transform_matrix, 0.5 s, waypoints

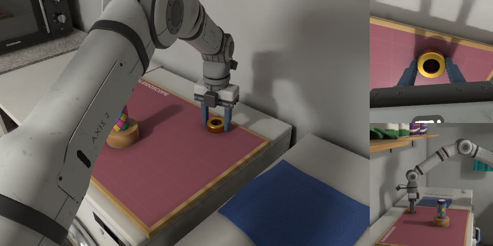R 689 291 36, 1 -1 -100, 34 -94 1, 54. Base. Camera 115 -247 574, 54 63 -56, 74 -67 -4
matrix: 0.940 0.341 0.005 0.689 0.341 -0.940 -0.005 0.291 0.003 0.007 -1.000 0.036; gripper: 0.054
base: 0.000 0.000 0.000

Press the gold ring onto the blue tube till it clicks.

matrix: 0.940 0.341 0.007 0.655 0.342 -0.940 -0.005 0.314 0.004 0.007 -1.000 0.085; gripper: 0.040
